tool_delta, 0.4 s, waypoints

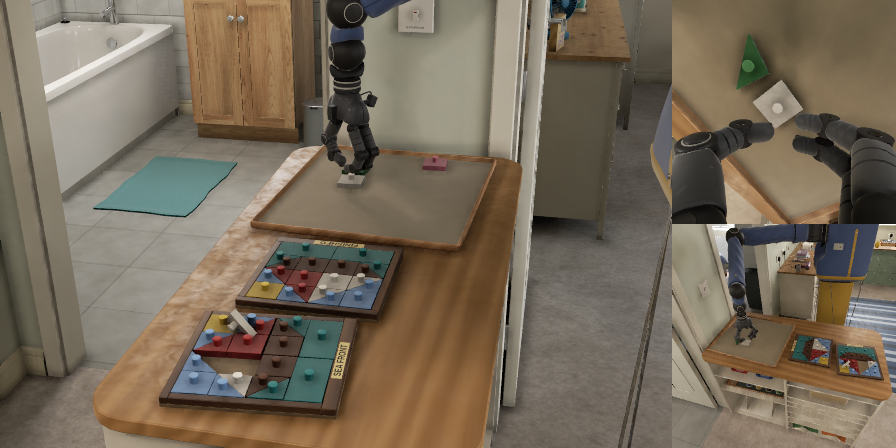R 13 723 1887, -1 100 0, 62 0 -78, 23, tips 0 -23 158, 15 22 161, -15 22 160. Base. Camera 777, -1 42 91, 100 2 0

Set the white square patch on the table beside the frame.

R520485508500500502499t500500500i500500500m500500500
